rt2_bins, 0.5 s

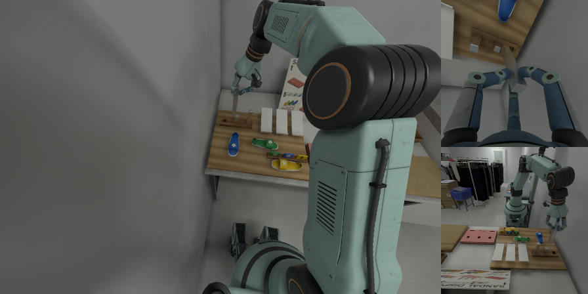R 572 215 1057, 3 27 -96, 12 96 27, 16, tips 0 -15 144, 15 7 145, -16 7 145. Base. Camera 43 219 1465, 52 7 -85, 13 -99 0

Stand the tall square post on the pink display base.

0 96 40 151 120 130 70 252 128 128 128 128 128 128 128 128 128 128 128 128
